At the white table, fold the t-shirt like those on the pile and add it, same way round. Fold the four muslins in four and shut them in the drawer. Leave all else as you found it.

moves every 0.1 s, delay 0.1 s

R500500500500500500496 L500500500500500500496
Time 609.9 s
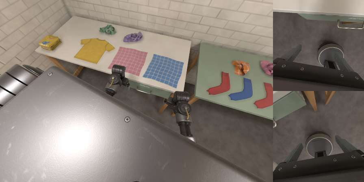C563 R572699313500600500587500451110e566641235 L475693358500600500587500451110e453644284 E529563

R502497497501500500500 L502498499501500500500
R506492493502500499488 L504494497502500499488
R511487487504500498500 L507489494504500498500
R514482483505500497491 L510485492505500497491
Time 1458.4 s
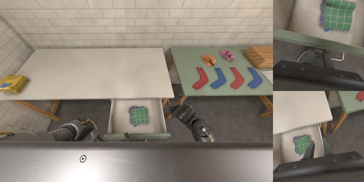C557 R561663325500583556600500500027e599641232 L494717280500588547600500501026e433636282 E500557

L500500507
L500500510
L500500514502500500500
L500500518
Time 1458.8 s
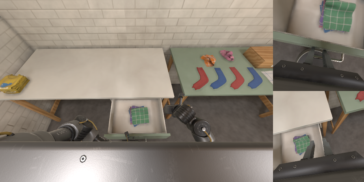C557 R561662325500583556600500500027e599641233 L494717283500588548600500501026e432636282 E500557

L500500521503500500500
L500500524503500500500
L500499527503500500500
L500499530504500500500
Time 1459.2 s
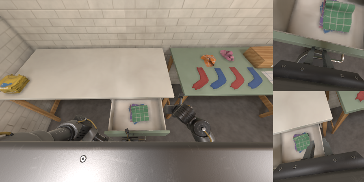C557 R561663325500583556600500500027e599641233 L494717289500587550600500501026e430635283 E500557

L500499533504501500500
L500499535504501500500
L500499536504500500500
L500499537505500500500e500495510
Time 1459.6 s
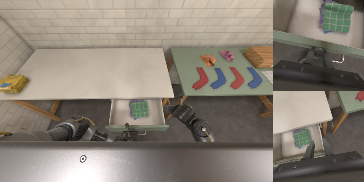C557 R561662325500583556600500500027e599641233 L494717300500585553600500501026e428635284 E500557

L500499537505500500500
L501499537505500500500
L501499536505500500500
L501499536505501499500
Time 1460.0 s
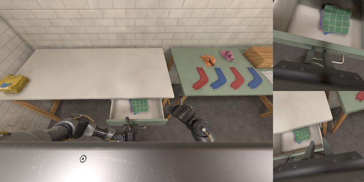C557 R561662325500583556600500500027e599641233 L494717313499582557600500501027e428633286 E500557

L501499536504501499500
L501498536504501500500
L501498536505500500500e506495510
L501498536505500500500e507494511
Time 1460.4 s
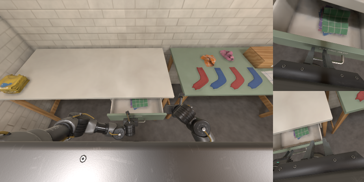C557 R561662325500583556600500500027e599641233 L493717324500580560600500501027e429633287 E500557

L501498536505500500500e507495510
L501498535504501500500e507495508
L501498533504501500500e508495508
L501498532504500499500
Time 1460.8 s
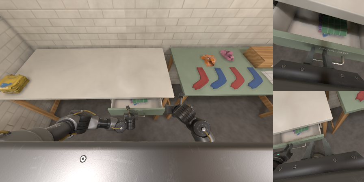C557 R561662325500583556600500500027e599641232 L493717336499577564600500501026e431631290 E500557

L501498529504500499500
L501498527504501500500
L501498525
L501498522503500500500
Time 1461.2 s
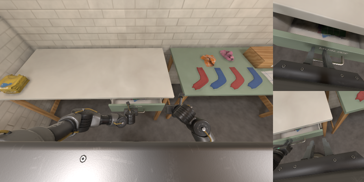C557 R561663325500583556600500500027e600641233 L493717347499575567600500501027e435630292 E500557

L501498519
L501498517503501500500
L502498515
L502498513
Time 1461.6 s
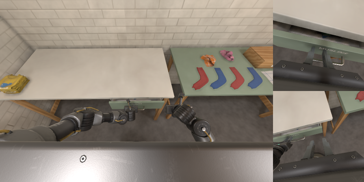C557 R561663325500583556600500500027e599641233 L493717353499573568600500501027e437630293 E500557

L502498510502500499500
hold
hold
R500500501
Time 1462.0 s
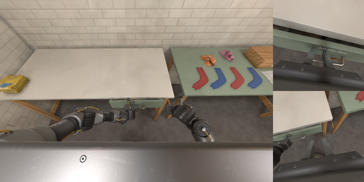C557 R561663325500583556600500500027e600641232 L493717355499573569600500501027e438630293 E500557

hold
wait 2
L502498507
L502498509
L502498510
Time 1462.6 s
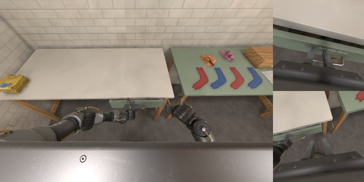C557 R561662325500583556600500500027e599641233 L493717355499573569600500501027e438630293 E500557

L502498510
L502498510
L502498510
L502498510
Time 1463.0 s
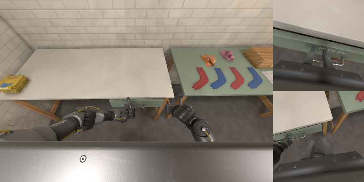C557 R561662325500583556600500500027e599641233 L493717357499573569600500501027e439630293 E500557

L502498510
L502498509
L502498509
L502498509
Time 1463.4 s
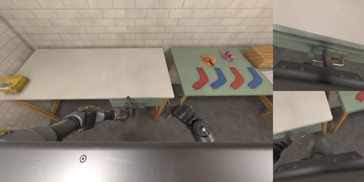C557 R561662325500583556600500500027e599641233 L493717359499573569600500501027e440629294 E500557

L502498509
L502498509
L502498509
L502498509
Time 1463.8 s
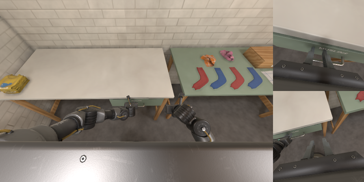C557 R561662325500583556600500500027e599641233 L493717361499573569600500501027e440629294 E500557

L502498508
L502498508
L502498508
L502498509
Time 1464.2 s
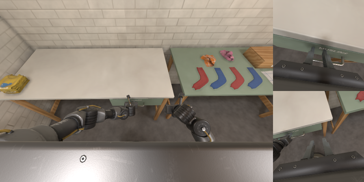C557 R561662325500583556600500500027e599641233 L493717361499573569600500501027e441629295 E500557

L502498510
L502498511
L500501501500500500500
hold
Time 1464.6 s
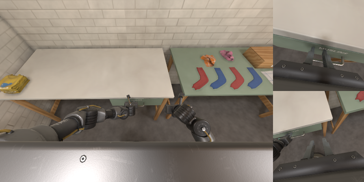C557 R561662325500583556600500500027e599641233 L493717362499573568600500502026e441629295 E500557

hold
hold
hold
hold
